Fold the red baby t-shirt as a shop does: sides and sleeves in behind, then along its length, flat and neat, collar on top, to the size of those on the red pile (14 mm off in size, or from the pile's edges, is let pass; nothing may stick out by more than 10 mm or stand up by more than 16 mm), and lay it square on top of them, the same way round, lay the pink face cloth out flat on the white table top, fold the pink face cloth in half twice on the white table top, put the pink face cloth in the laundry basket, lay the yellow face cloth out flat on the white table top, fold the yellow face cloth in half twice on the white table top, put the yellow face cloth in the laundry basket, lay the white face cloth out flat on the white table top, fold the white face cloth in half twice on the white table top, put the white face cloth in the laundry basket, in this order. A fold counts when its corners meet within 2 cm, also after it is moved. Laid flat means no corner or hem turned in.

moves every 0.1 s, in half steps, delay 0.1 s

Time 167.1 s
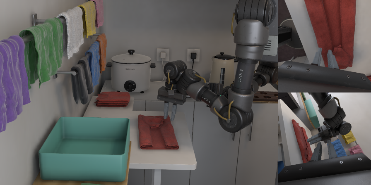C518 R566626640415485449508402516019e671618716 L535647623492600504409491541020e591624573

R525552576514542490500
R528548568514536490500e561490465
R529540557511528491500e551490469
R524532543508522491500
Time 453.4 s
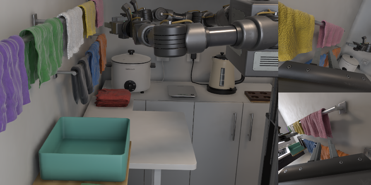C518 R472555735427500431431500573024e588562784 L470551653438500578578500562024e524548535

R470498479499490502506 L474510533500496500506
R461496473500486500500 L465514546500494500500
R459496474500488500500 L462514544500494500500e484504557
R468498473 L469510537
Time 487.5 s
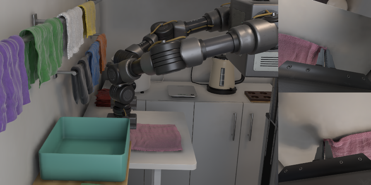C518 R486660638499600500600501497005e528566674 L486660583500600500400500503005e523564544

R499508502
hold
R499506502 L499506497
hold
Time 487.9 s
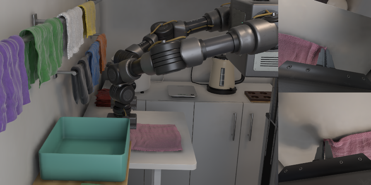C518 R486660638499600500600501497005e528566675 L486660583500600500400500503003e523564544

L498508499
hold
hold
hold
hold
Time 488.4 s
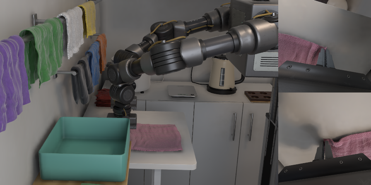C518 R486660638499600500600501497005e528566675 L486660583500600500400500503003e523564544

R499508502
hold
hold
R499506502
L499506497
hold
R499508502 L499508497
hold
R499506502
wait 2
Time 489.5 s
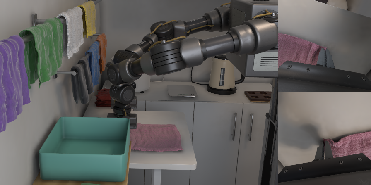C518 R486660638499600500600501497005e528566675 L486660583500600500400500503003e524564544

hold
R499508502
hold
R499506502
hold
hold
hold
hold
R499508502
hold
hold
R499506502
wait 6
R500498500 L499498497
R500488500 L499488497
R502480501 L501480498
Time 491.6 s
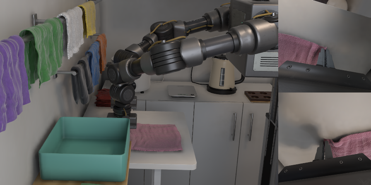C518 R486660638499600500600501497004e527565675 L486660583500600500400500503003e524564544

R502474501 L503474499
R503474502 L504472501
R503474502 L503474499
R502484501 L501484498
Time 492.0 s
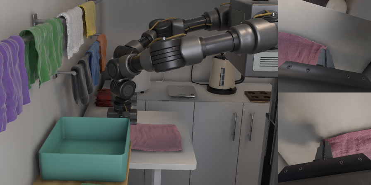C518 R487655638499600500600501496004e526562677 L487655583500600500400500503003e523561542

hold
hold
hold
R502500501
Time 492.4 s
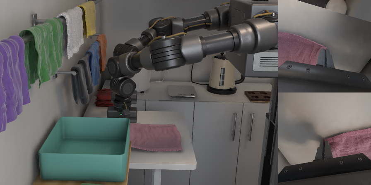C518 R487654638499600500600501496004e526561678 L486654582500600500400500503003e523560541

R506490502500498500500 L506490502501500503500
R512474501499498502500 L512474501501500506500
R517460500498498506500 L520460499503500507500
R526454498499500509500e490456546 L526456498503500507500
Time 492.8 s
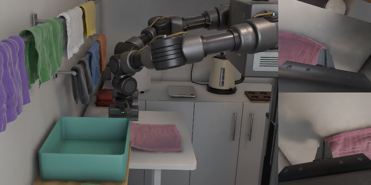C518 R488651638499600499600501497004e525560680 L488651583497600501400497503003e524559539

R532456500499500509500e491458545 L533458498503502507500
R536460501497500508500e493464539 L536462498503502507500e510472461
R540466499497500508500 L540464499503500507500e511462464
R543468498497500508500 L542468500503500507500e511462471
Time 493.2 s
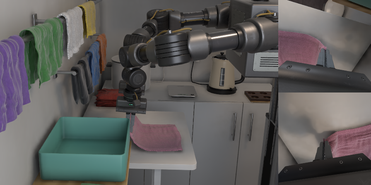C518 R494643637492600498600508497004e523552689 L494643582492600503400492503003e526554531

R547472499498500506500 L546472500503500507500
R550474498498500506500e500470522 L549474500503500507500
R554484499498500506500e498474513 L553484498502500508500
R554484499497498508500 L553484498503500509500e512490476
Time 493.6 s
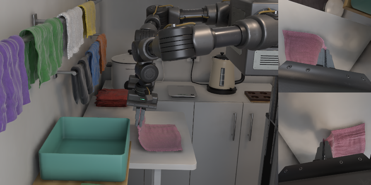C518 R503637637487599496599513497004e523548694 L503637582487599504401487503003e528549526

R554488499497498508500e502490511 L554488499504502508500e508476481
R556494497497500508500e501480496 L557494498503502507500e506478485
R557500498499500509500e500476486 L557500498503500507500e505490489
R557502498500500507500 L554502499503500507500
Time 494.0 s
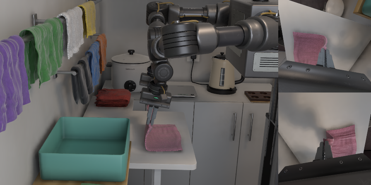C518 R514635637482598494598518497004e523544696 L514635582482598506402481503003e530546521

R557510498498500506500 L556510497503500507500
R554512496498500506500 L553514498502502508500
R553518498497498508500e499508473 L552518499502502508500
R550522498497498508500e500498461 L550522501502500508500
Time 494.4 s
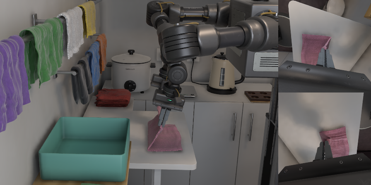C518 R525637636477597493597523497004e523544693 L524637581477597508403476503003e531547520

R549526500497498508500e501500457 L547526499504500508500
R544530499500500507500 L544532499504502508500e499532512
R541534497500500507500 L540534499502502508500e494530515
R537536496497500508500 L537536499502500508500e495538521
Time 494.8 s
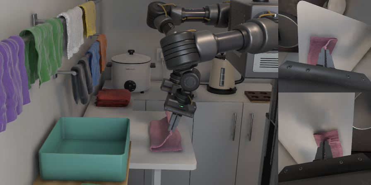C518 R534642636471595492596528498004e523544685 L533643581471595511404471503003e530553522

R533542501497498508500 L533540501502500508500e499552512
R530544502497498508500 L529544501503500509500e505558503
R523542499499498509500 L520544499503502509500
R518546498499500509500 L518548498503502507500
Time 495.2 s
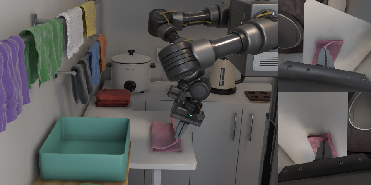C518 R540651636467594490594533498004e525552679 L540651582466593512406466503003e530562525

R511538498500500507500 L511536498503500507500
L506520499
R502506501499500502500
hold
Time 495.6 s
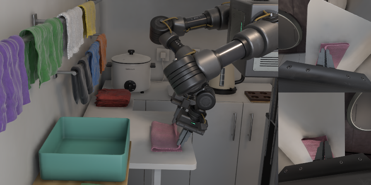C518 R542656635463592489593537498004e526560674 L541657581463592513407462502003e535572521

hold
hold
R501500503
R501500506500502500504 L500500500498500499510
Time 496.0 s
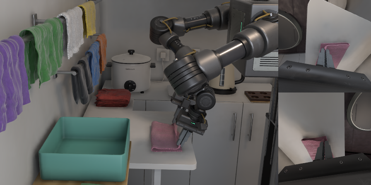C518 R542657636463592489593537498004e526560675 L541657581463592513407462503003e535572520

R501498506498502499500 L502498501499502497505
R499498504499500497507 L502498501499500497508
L500498500499500497500
R500498500501500496505 L500498500499500497504
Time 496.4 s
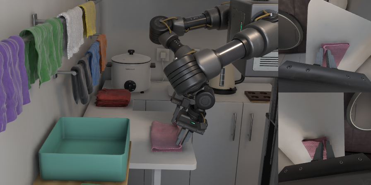C518 R542656637464592489593536497011e526560676 L542656581464592513407464503006e535571520

L500498500501500496500
R503498499501500496500 L503498499501500496500
R511498498500500490500 L510500500500500490500
R518500498499500484500 L520500499499500484500
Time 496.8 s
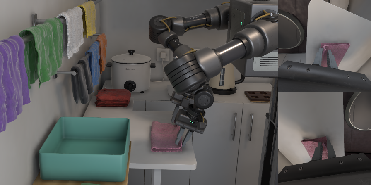C518 R543656636466594489594534497016e526559677 L542656581467593513406466503016e535570520

R523500502499500480500 L524500500499500480500
R526500501499500480500 L525500503499500480500
R524500500498500479500 L524500500500500478500
R526496498498500479500 L524496500499500480500
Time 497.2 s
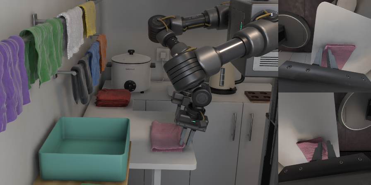C518 R547656637478597489598522497016e525559682 L546656581479597513402479503016e534568520

R517480500499500480500 L518480498498500482500
R510464500501500484500 L510464500499500484500
R504454501499500487500 L504452501500500486500
R503454502498500489500e494454520 L503454499501502488503
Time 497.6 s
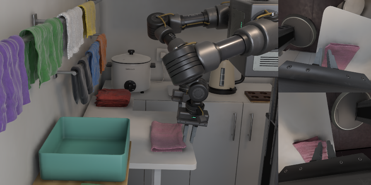C518 R550652636490599488599510497016e524557688 L549652581491599512401490503016e533563519

R495462521498500492500e495462538 L497468498499516494500
R486472541501500496503e496472555 L488486496500530500504
R480480557e499480568 L484498499499540504500
R478482560501500498503e500476570 L481500499501542506500
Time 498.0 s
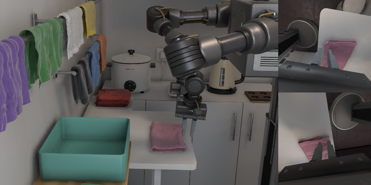C518 R549645641495599488600505497019e523550695 L548646580495599513401493516020e533557518

R479482558 L482498497501542506500
R480482557499500497500 L483498496501542506504
R481480555 L483498496501542506500
R479480558 L483500496501542506500
